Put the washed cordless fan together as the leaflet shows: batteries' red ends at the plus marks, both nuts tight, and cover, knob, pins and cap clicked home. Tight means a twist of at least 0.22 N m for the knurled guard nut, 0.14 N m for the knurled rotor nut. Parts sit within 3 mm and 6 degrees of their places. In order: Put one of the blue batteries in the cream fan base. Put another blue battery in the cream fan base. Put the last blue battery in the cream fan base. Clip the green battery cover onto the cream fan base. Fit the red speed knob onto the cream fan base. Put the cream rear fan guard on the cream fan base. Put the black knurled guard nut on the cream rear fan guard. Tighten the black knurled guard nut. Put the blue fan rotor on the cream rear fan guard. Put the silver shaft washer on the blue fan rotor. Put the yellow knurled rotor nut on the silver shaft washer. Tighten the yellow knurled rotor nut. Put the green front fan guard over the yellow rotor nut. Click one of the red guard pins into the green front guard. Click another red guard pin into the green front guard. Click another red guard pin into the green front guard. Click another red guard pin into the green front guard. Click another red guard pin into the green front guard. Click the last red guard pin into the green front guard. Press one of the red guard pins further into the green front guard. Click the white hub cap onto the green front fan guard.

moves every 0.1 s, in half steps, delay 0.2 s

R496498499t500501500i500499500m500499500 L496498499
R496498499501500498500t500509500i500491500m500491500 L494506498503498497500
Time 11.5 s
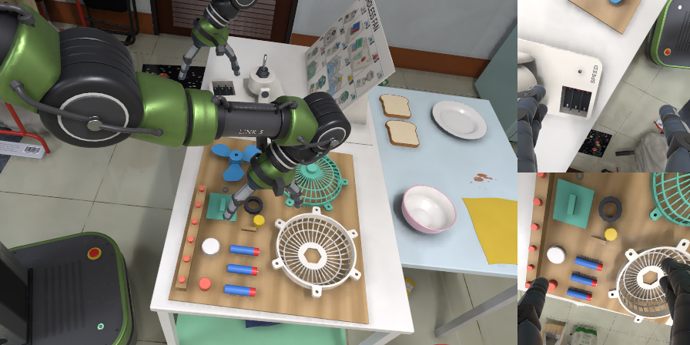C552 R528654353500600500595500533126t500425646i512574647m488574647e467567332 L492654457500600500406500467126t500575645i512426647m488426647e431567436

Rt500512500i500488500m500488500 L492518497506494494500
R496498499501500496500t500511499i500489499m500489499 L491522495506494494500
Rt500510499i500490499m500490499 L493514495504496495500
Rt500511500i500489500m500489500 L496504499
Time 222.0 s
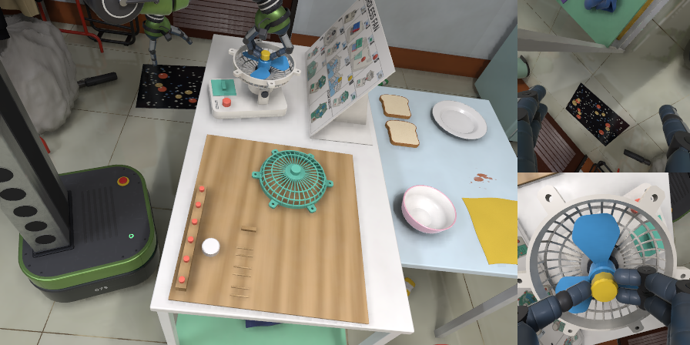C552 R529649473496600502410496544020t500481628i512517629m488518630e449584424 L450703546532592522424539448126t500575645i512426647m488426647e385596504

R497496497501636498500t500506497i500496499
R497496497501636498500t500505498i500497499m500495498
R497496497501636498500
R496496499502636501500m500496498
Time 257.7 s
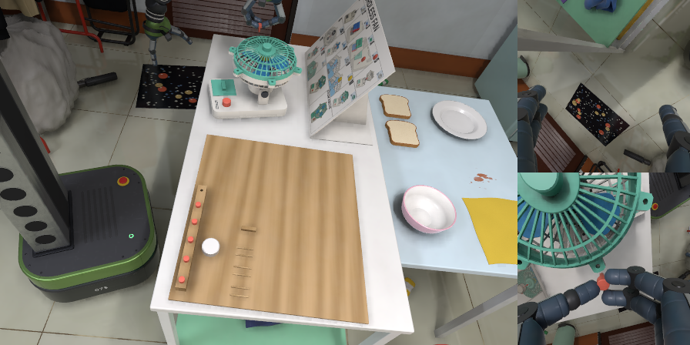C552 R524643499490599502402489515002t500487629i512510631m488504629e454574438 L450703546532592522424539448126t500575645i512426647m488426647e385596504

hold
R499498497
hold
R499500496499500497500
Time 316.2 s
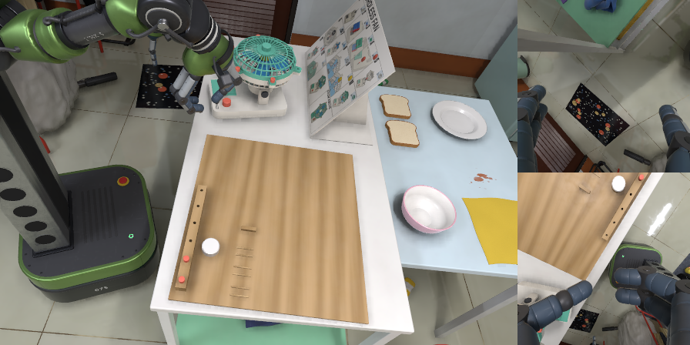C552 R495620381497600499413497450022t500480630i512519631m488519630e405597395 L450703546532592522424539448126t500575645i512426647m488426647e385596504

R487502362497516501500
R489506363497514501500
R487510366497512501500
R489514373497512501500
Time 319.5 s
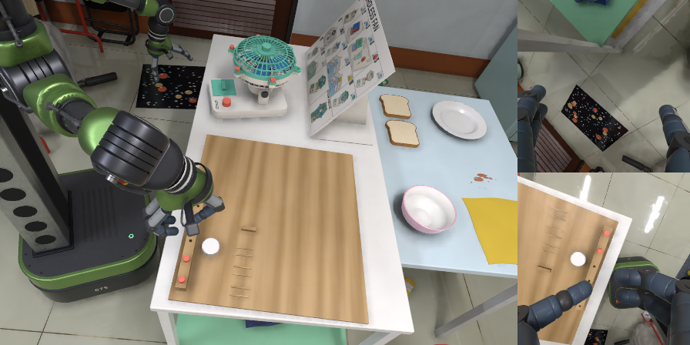C552 R490647334494600498407494465022t500480630i512519631m488519630e418616387 L450723546532592522424539448126t500575645i512426647m488426647e386616505

R498550499e500552500 L499552502e502552501
R498548499e500552500 L497550501e500552500
R498548499e500552500 L498548499e498552499
R498548499e500552500 L498548499e498552499
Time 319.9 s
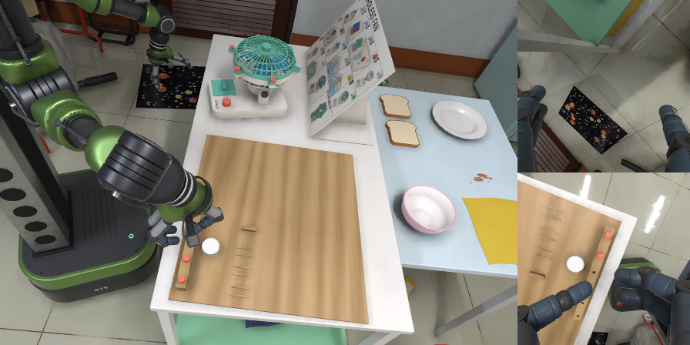C552 R490656334494600498407494465022t500480630i512519631m488519630e418625387 L450732546532592522424539448126t500575645i512426647m488426647e386625505

R497550501e500552500 L498550499e500552500
R497550501e500552500 L498550499e500552500
R497550501e500552500 L498550499e500552500
R498550499e500552500 L500550500e500552500
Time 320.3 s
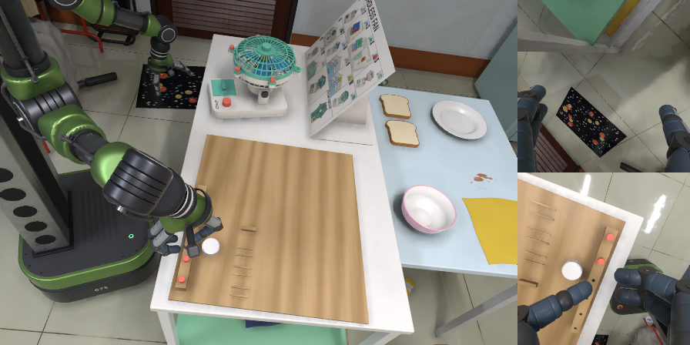C552 R490664334494600498407494465022t500480630i512519631m488519630e418634387 L450740546532592522424539448126t500575645i512426647m488426647e386634504

R498546499e500552500 L500546500e498552499
R498538499e503552497 L500538500e493552495
R498524499e503538499 L497526501e493538495
L497512501
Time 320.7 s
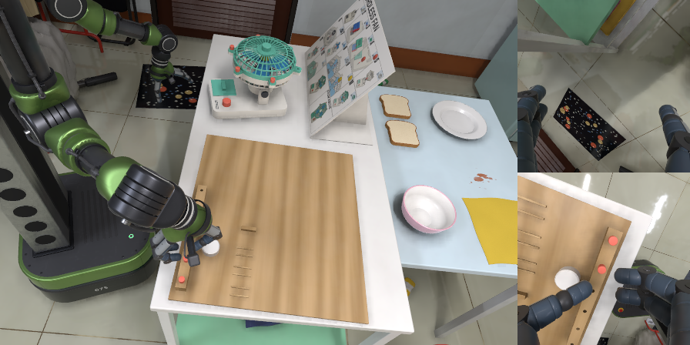C552 R490673334494600498407494465022t500480630i512519631m488519630e419643387 L450749546532592522424539448126t500575645i512426647m488426647e386642504

hold
hold
R497512501
R497524501501502498500
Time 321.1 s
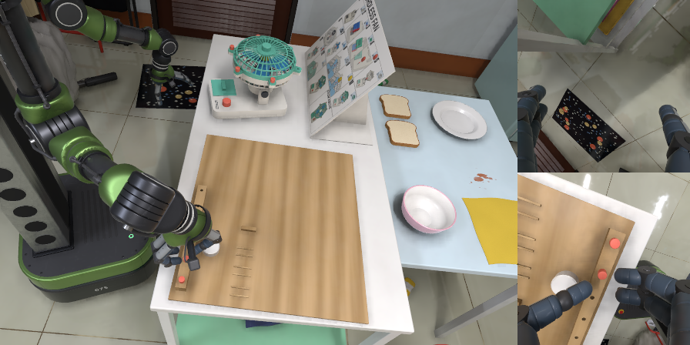C552 R490675334494600498407494465022t500480630i512519631m488519630e419645386 L450751546532592522424539448126t500575645i512426647m488426647e385645504

R499536502
R500538500
R498536499
R498530499
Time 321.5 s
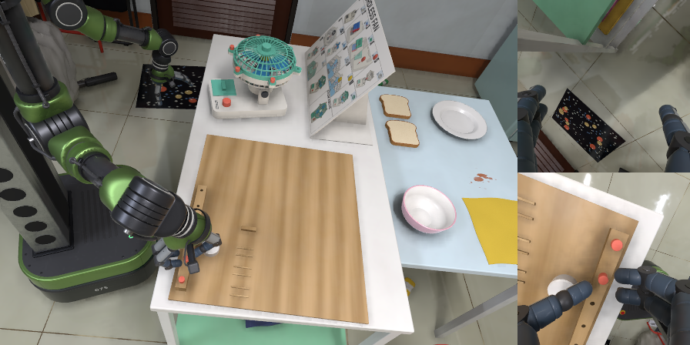C552 R490680334495600499406495466022t500480630i512519631m488519630e418645387 L450751546532592522424539448126t500575645i512426647m488426647e385645504

hold
hold
R497502501
hold
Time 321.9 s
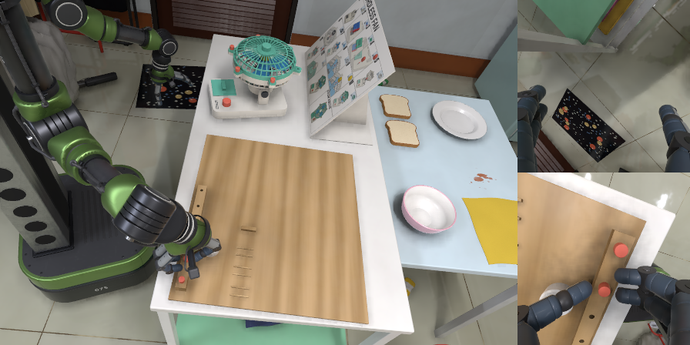C552 R490684334495600499406495466022t500480630i512519631m488519630e417645388 L450751546532592522424539448126t500575645i512426647m488426647e385645504

hold
hold
Rt500505500i500495500m500495500
hold
Rt500505500i500495500m500495500
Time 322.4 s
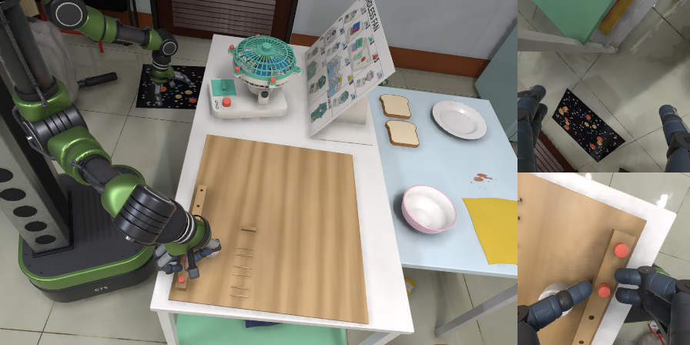C552 R490684334495600499406495466021t500481630i512518631m488518630e417645388 L450751546532592522424539448126t500575645i512426647m488426647e385645504

Rt500505500i500495500m500495500
Rt500505500i500495500m500495500
Rt500501500i500495500m500495500
Rt500500499i500495500m500498500
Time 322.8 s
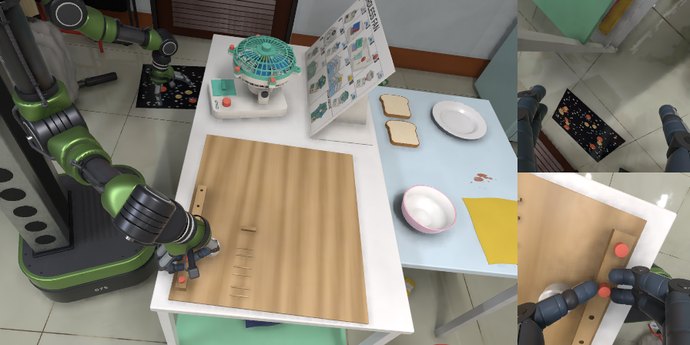C552 R490684334495600499406495466009t500486630i512512631m488512631e417645388 L450751546532592522424539448126t500575645i512426647m488426647e385645504

Ri500495500m500501500
R498500499t500501499i500497500m500499500
Rt500504498i500500499m500497499
Rt500506497i500499498m500496498
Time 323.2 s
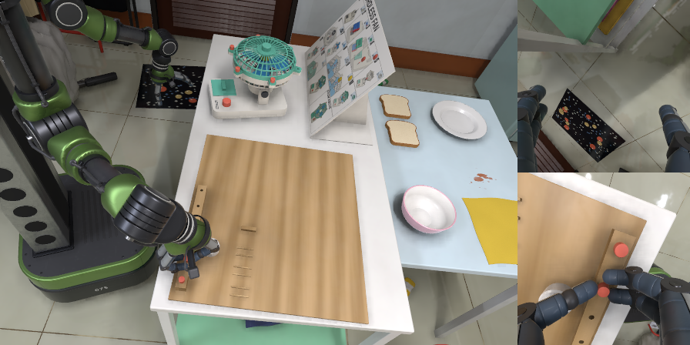C552 R490684334495600499406495466007t500485630i512507631m488511631e417645388 L450751546532592522424539448126t500575645i512426647m488426647e385645504

Rt500507496i500498498m500495497
R498494499m500496498
R498488499
R498480499t500506497
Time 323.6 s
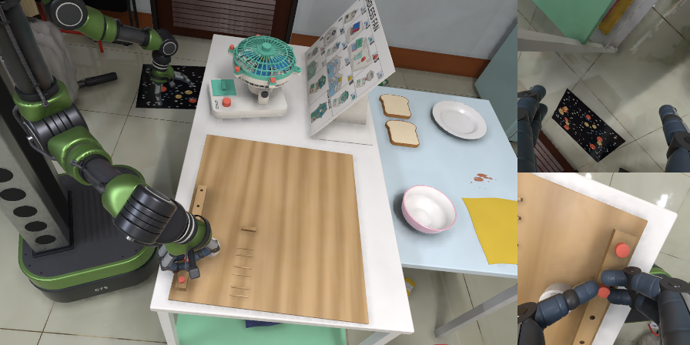C552 R491684334495600499406495466004t500486629i512505629m488510630e417645388 L450751546532592522424539448126t500575645i512426647m488426647e385645504

R498476499
R498476499t500502499i500501500
R498478499t500500501i500502501m500497499
R497476501 L500500500
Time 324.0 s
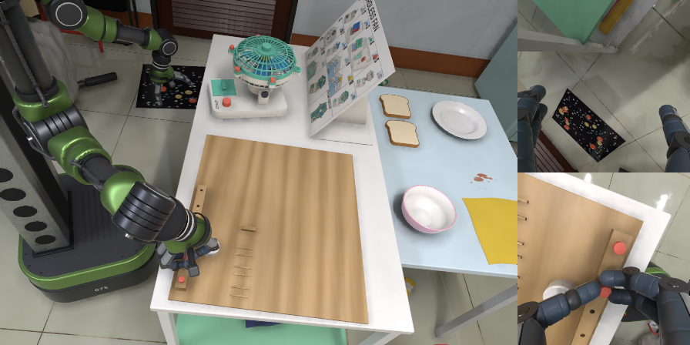C552 R490681334495600498406495466002t500489628i512505629m488511631e418645388 L450751546532592522424539448126t500575645i512426647m488426647e385645504

R497474501t500501500
R502466507500498500500
R508456520500496500500
R519448543500490500500
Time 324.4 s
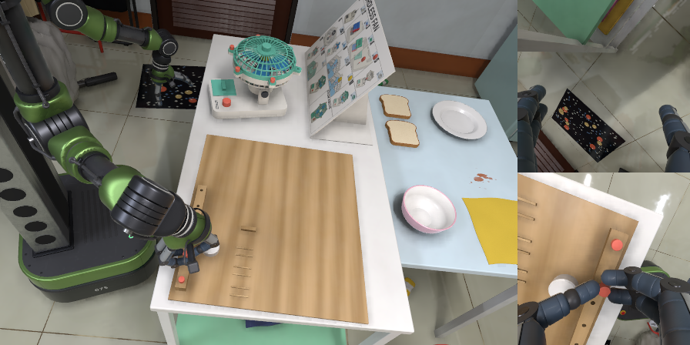C552 R490677334495600498406495465004t500487630i512506629m488511631e418645387 L450751546532592522424539448126t500575645i512426647m488426647e385645504

R529442567499486502500
R540442590499480502500
R548442606500476500500
R553446616500472500500m500496498
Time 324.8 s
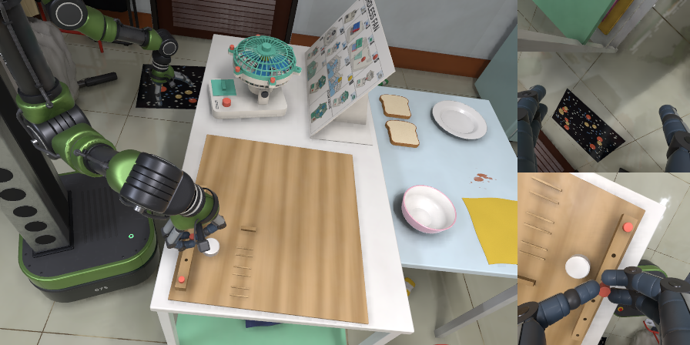C552 R495667344495600497409494459004t500487630i512506629m488511631e420645387 L450751546532592522424539448126t500575645i512426647m488426647e385645504

R553448620500470500500t500503498i500499500
R553450620500468500500m500495498
R553452620501466498500t500504497i500499499m500495497
R555454621501464498500t500504498i500499499
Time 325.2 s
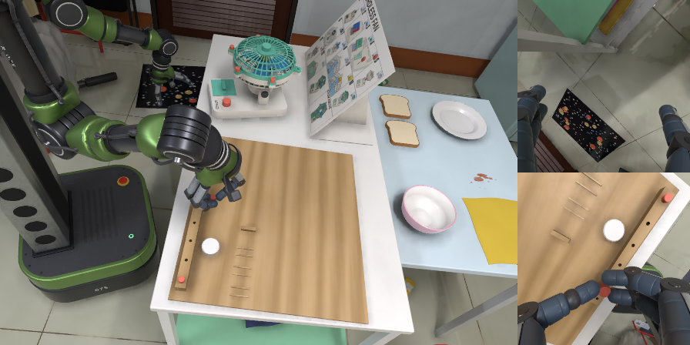C552 R505659363495600495418493444003t500488629i512506629m488511631e425645387 L450751546532592522424539448126t500575645i512426647m488426647e385645504

R554456623501462498500i500499499m500494497
R556456624501462498500
R556458624501462498500i500499500
R556458624501460496500
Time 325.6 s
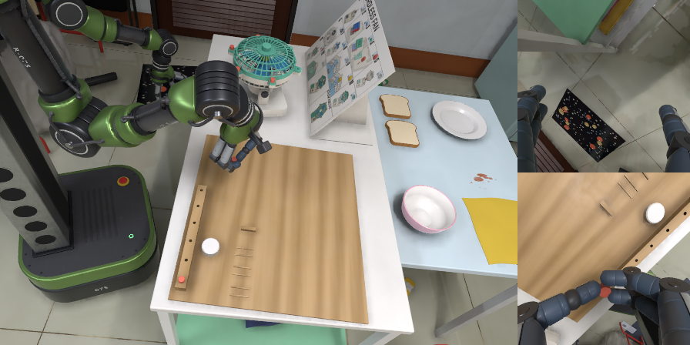C552 R515651384497600494432493427002t500488629i512505629m488510631e435643389 L450751546532592522424539448126t500575645i512426647m488426647e385645504

R554460625501460498500
R554462625501460498500
R556464625501462498500
R556468624501462498500
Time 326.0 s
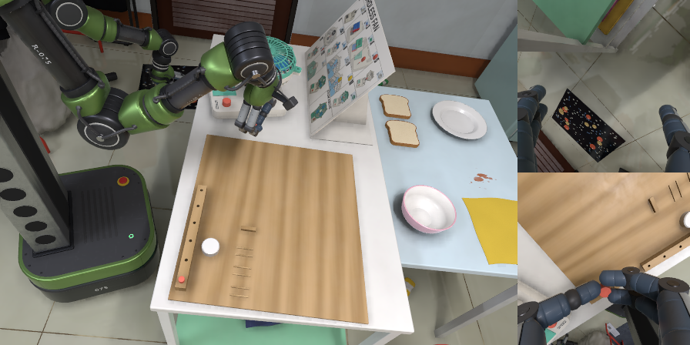C552 R525644405499600493450493413002t500488629i512504629m488510631e447639394 L450751546532592522424539448126t500575645i512426647m488426647e385645504

R556470625500462500500
R556472625500464500500
R556476625499466502500m500493497
R558480626499468502500
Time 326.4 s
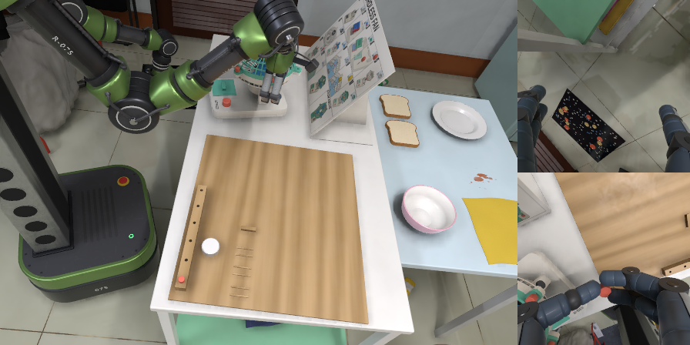C552 R535639427500600492471492405002t500488629i512504629m488510631e460632402 L450751546532592522424539448126t500575645i512426647m488426647e385645504

R557486628499468504500
R556492624497472503500
R552500618497474503500
R545512603499480502500
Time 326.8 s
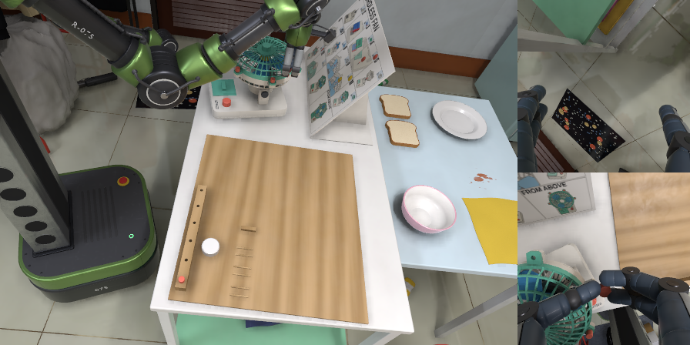C552 R545637448499600490489490401002t500488629i512504629m488510631e472621413 L450751546532592522424539448126t500575645i512426647m488426647e385645504

R537522583500484500500
R524530557
R515534531501494498500
R506530513
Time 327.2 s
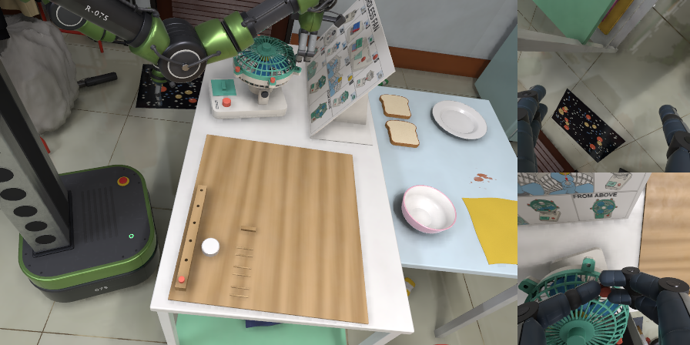C552 R553640464499599489500489401002t500488629i512504629m488510631e478612421 L450751546532592522424538448126t500575645i512426647m488426647e385645504

Rt500502500i500501501m500495497
Rt500501500i500502501m500496497
hold
hold
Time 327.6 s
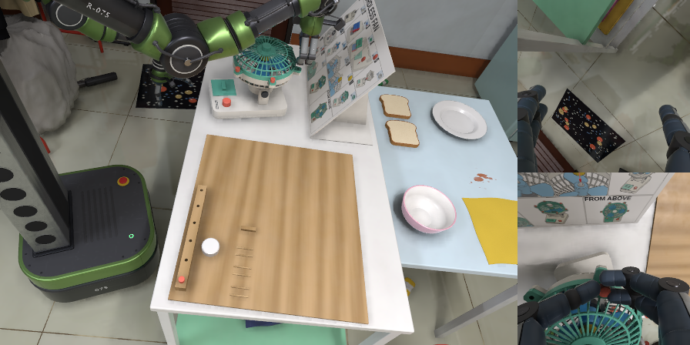C552 R554644466500599489501489401003t500488630i512505629m488510631e478612422 L450751546532592522424539448126t500575645i512426647m488426647e385645504

hold
hold
R499498497
R499498496
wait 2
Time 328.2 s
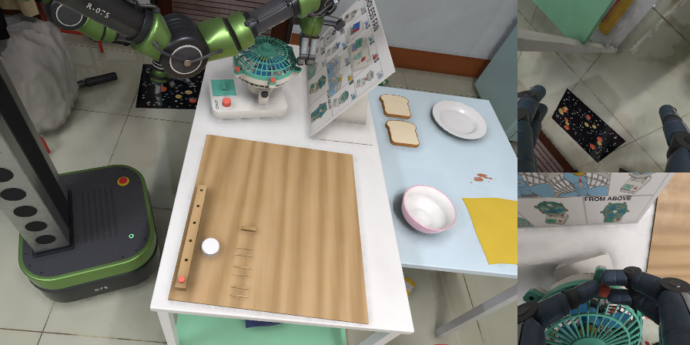C552 R554644466500599489501489401004t500487630i512506630m488510630e478612422 L450751546532592522424539448126t500575645i512426647m488426647e385645504

hold
Ri500497500m500496498
Ri500505503
hold
Ri500505503
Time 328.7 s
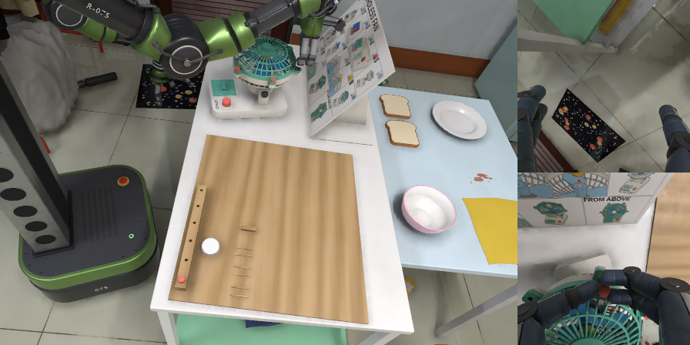C552 R554644465500599489501489401004t500487630i512506630m488510630e478612422 L450751546532592522424539448126t500575645i512426647m488426647e385645504

Ri500505503
Ri500506502
Ri500506502
Ri500506502
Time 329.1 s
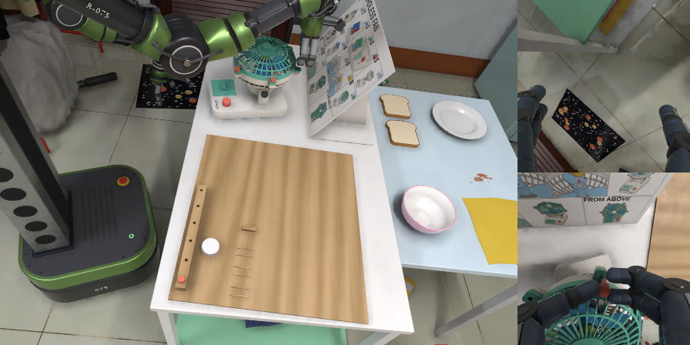C552 R554644465500599489501489401007t500487630i512513634m488510630e478612422 L450751546532592522424539448126t500575645i512426647m488426647e385645504

hold
hold
R496500499504500499500
R496502499510500497500
R496504499512500496500
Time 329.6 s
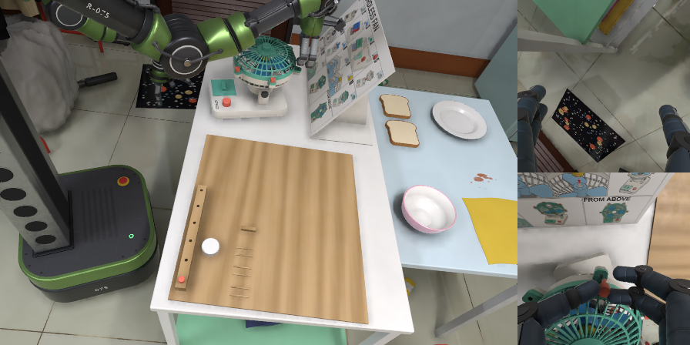C552 R554644465500599489501489401010t500487630i512519636m488510630e478612421 L450751546532592522424539448126t500575645i512426647m488426647e385645504

R496504501514500496500
R496504501511500498500
R497504501510500497500
hold
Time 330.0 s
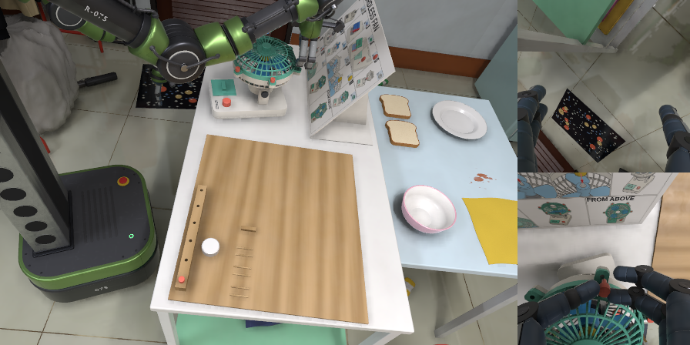C552 R554645466502600496501496400010t500487630i512519636m488510630e476615419 L450751546532592522424539448126t500575645i512426647m488426647e385645504

hold
hold
hold
R497504497
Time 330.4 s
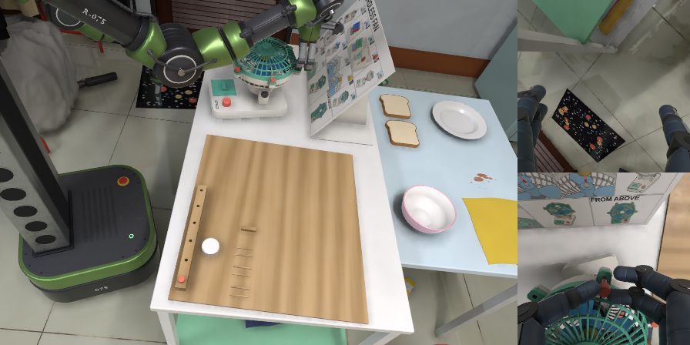C552 R554646466503600499501499400010t500487630i512519636m488510630e475616419 L450751546532592522424539448126t500575645i512426647m488426647e385645504

R497510497499500502500
R497514497
R498516499
R498516499
R498516499
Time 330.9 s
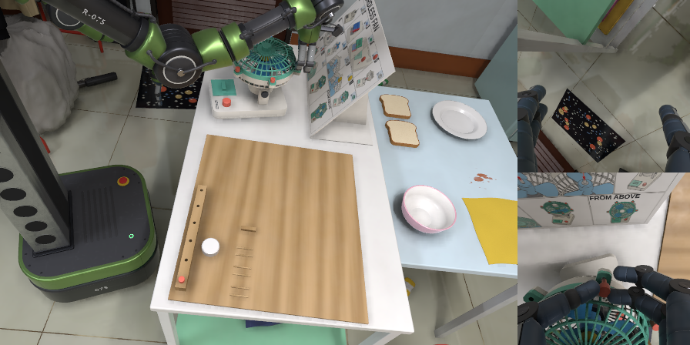C552 R553648466502600499501499400010t500487630i512519636m488510630e475617418 L450751546532592522424539448126t500575645i512426647m488426647e385645504

hold
hold
hold
hold
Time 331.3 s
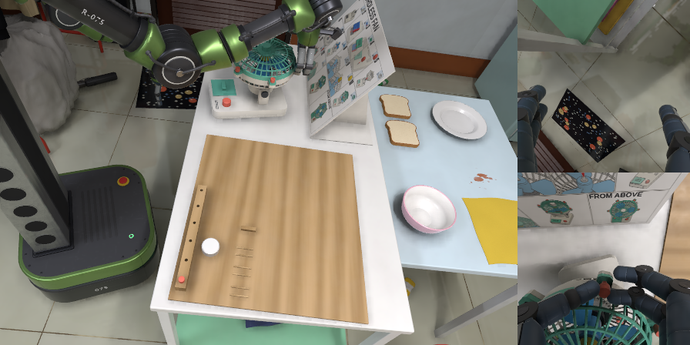C552 R553650466502600499501499400010t500487629i512519636m488510630e475617418 L450751546532592522424539448126t500575645i512426647m488426647e385645504

Ri500501501m500497499
Rt500501500i500500501m500499500
Rt500499500i500501500m500501500
Rt500498500i500502499m500502500
Rt500496500i500504499m500503500
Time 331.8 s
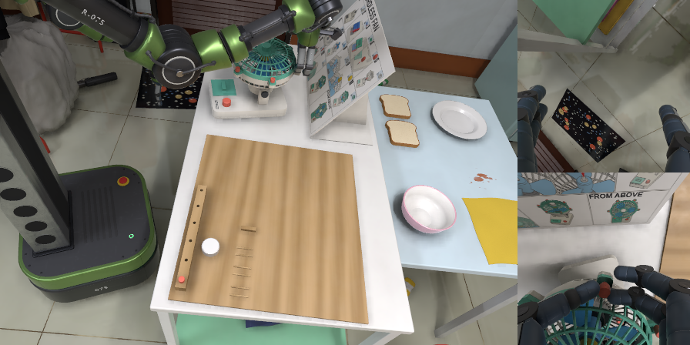C552 R553650466502600499501499400011t500487630i512519637m488510630e475617418 L450751546532592522424539448126t500575645i512426647m488426647e385645504

Rt500495500i500505499m500504500
Rt500488500i500508497m500513500
Rt500488500i500507496m500514501
Ri500504497
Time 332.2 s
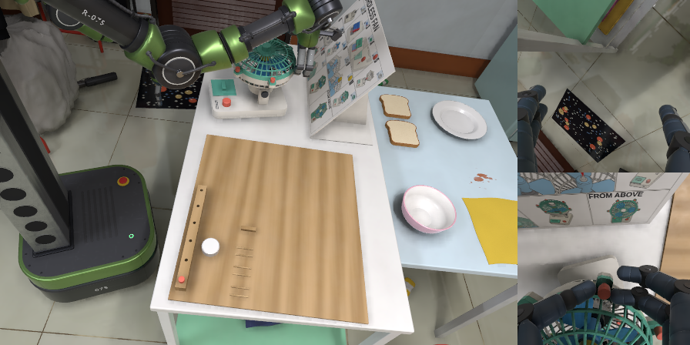C552 R553650466502600499501499400023t500480630i512524635m488516630e475617418 L450751546532592522424539448126t500575645i512426647m488426647e385645504

Ri500501498
Rt500499500i500499499
Ri500499499
hold
R498496499
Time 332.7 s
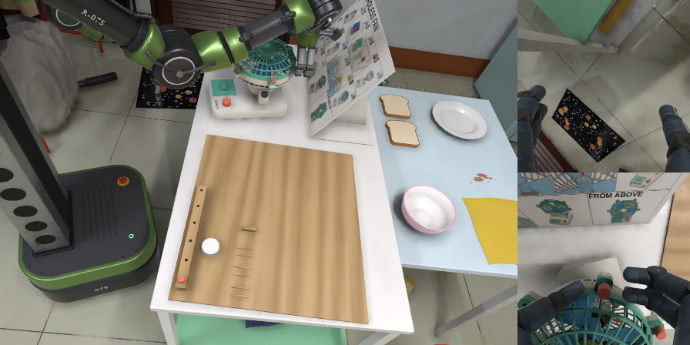C552 R553650466502600499501499400038t500472630i512527631m488527631e475617418 L450751546532592522424538448126t500575645i512426647m488426647e385645504

R498492499
R499478497
R498468499
R500468506
R503478516501500503500
R505488527
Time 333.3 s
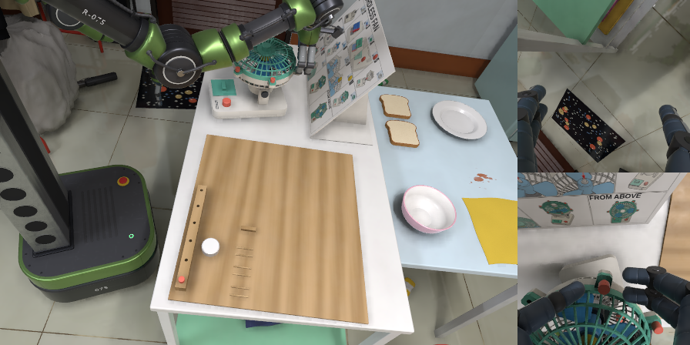C552 R553647466502600499501499400038t500472630i512527631m488527631e476616419 L450751546532592522424539448126t500575645i512426647m488426647e385645504

R508496532503500503500
R507500530501500503500
R503506522501500503500
R500508511
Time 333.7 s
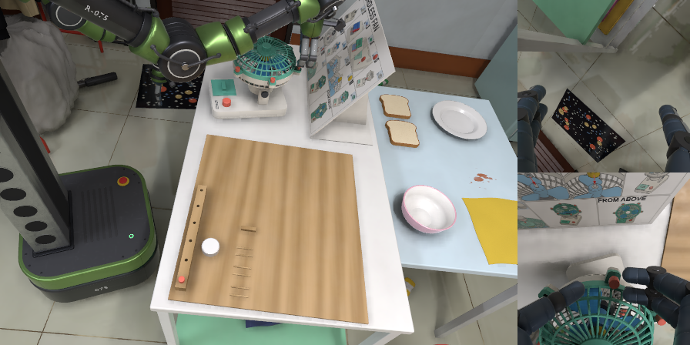C552 R555645470500600500501500400038t500472630i512527631m488527631e478612421 L450751546532592522424539448126t500575645i512426647m488426647e385645504

R499514502
R499516497
R498518495
R498518495
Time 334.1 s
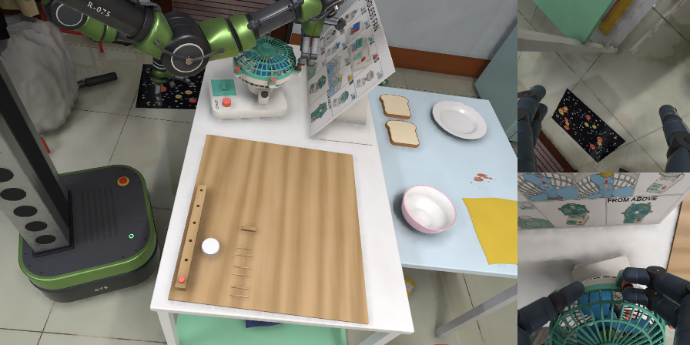C552 R555647473499600500501500400038t500472630i512527631m488527630e478612422 L450751546532592522424539448126t500575645i512426647m488426647e385645504

R498522495m500502502
R499522496m500503503
R499522496m500505505
hold
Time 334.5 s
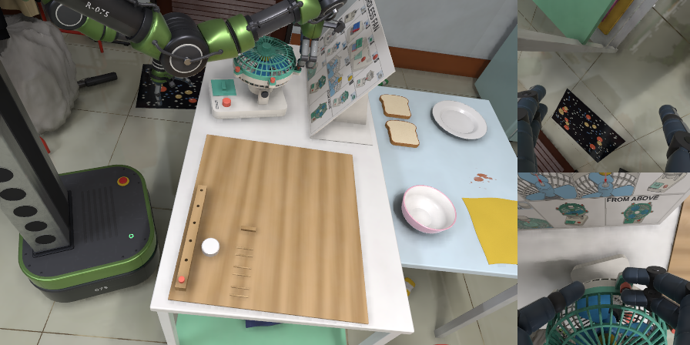C552 R555648472500600500501500400037t500472630i512527631m488524627e478612422 L450751546532592522424539448126t500575645i512426647m488426647e385645504

Rm500506507
Rm500507507
R497510497
Rm500508507
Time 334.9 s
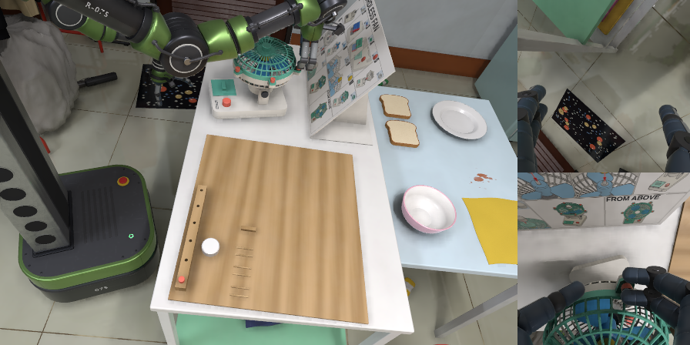C552 R555649472499600499501499400037t500472630i512527631m488524628e478612422 L450751546532592522424539448126t500575645i512426647m488426647e385645504

hold
R497504497t500505500i500495500m500498504
R497488497m500497502
R496472492502502501500t500505500i500495500m500496502
R493454485503504499500t500501499i500499499m500500501
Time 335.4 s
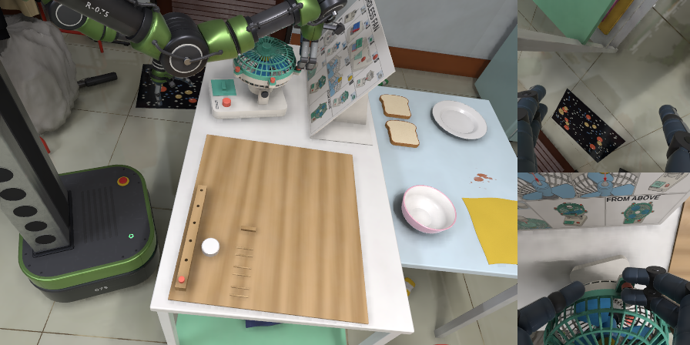C552 R555649472499600499501499400033t500474630i512525631m488523630e478612422 L450751546532592522424539448126t500575645i512426647m488426647e385645504

R482444466501510498500t500505498i500496499m500497499
R472446441501516498500t500509496i500493498m500494497
R460458414500524500500t500501500i500499500m500498499
R452470394499530502500t500503499i500497499m500496499
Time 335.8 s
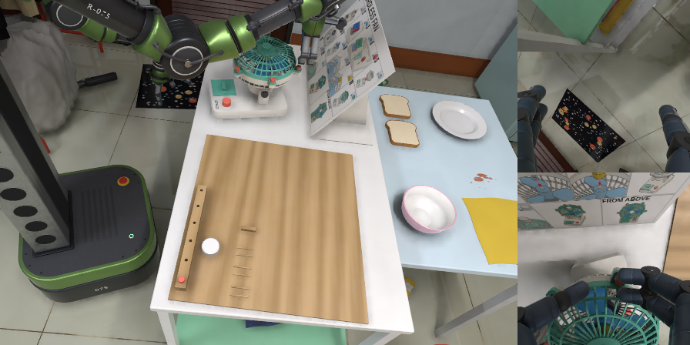C552 R554642469500600500497500400025t500479628i512521630m488521630e477614419 L450751546532592522424538448126t500575645i512426647m488426647e385645504

R449482380497536501500t500497502i500501501m500502501
R446492375497540501500t500498502i500501501
R444500375497544501500m500502501
R444506376499546502500m500501501
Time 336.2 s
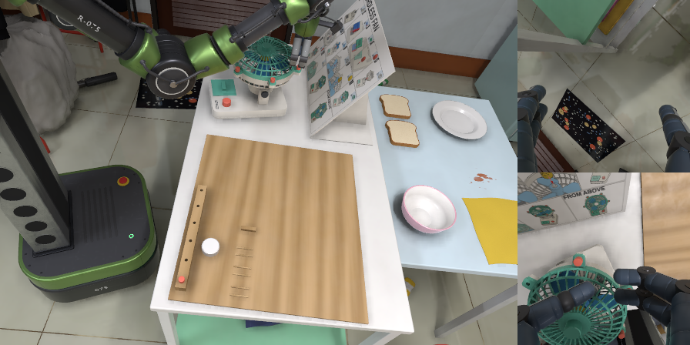C552 R546637451500600500480500402020t500481628i512518630m488518630e469624410 L450751546532592522424539448126t500575645i512426647m488426647e385645504

R445512379497546503500
R448516382497548503500
R449518387497548503500
R450520389497548501500
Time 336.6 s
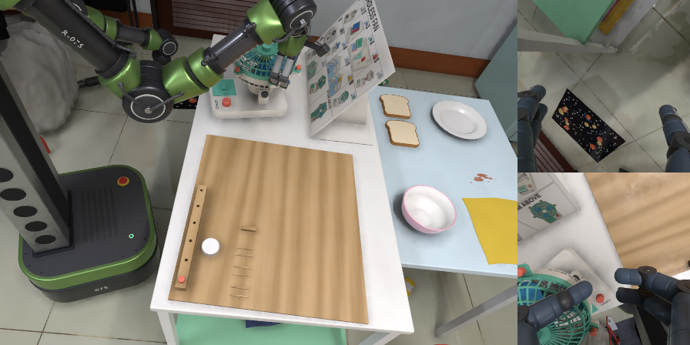C552 R537638431499600500455499411023t500480629i512519630m488520631e459633401 L450751546532592522424539448126t500575645i512426647m488426647e385645504

R450522394497546501500
R452522396497546501500
R453524397497548501500
R455524397497548501500
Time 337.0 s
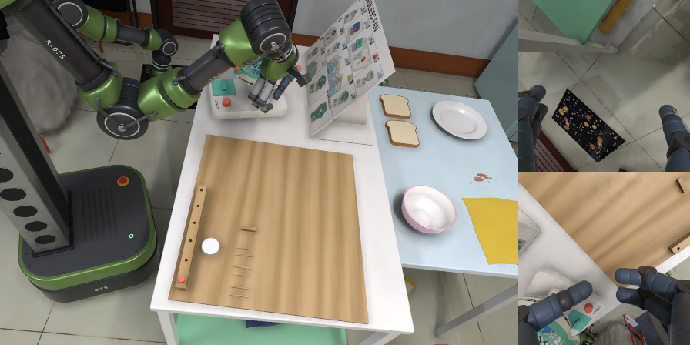C552 R528642412498600499431498427023t500480630i512519630m488520631e447639395 L450751546532592522424539448126t500575645i512426647m488426647e385645504

R455526399499548502500
R455526399499546502500
R455528399497546501500
R453530399497546501500
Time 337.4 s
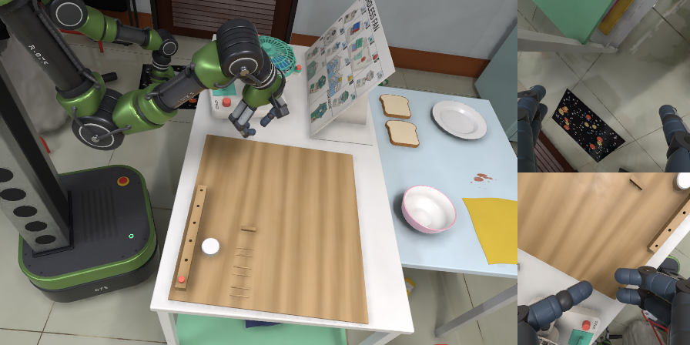C552 R521646395497600500414498449023t500480630i512519630m488520631e437642391 L450751546532592522424539448126t500575645i512426647m488426647e385645504

R453530397497548501500
R452532396497548501500
R452532394497546501500
R449536391497546501500
